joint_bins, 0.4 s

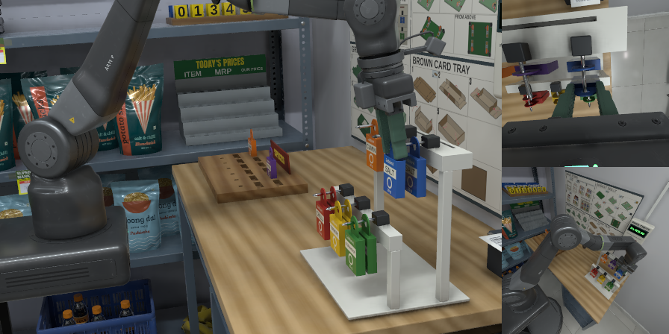R joints 29 46 52 5 75 -30, 608 -363 260, 16 0 -99, -1 -100 0, 31. Torso joints 525. Base. Camera 200 -1248 504, 19 95 -27, 98 -21 -6

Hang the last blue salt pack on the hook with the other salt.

126 133 121 128 129 130 0 128 128 128 128
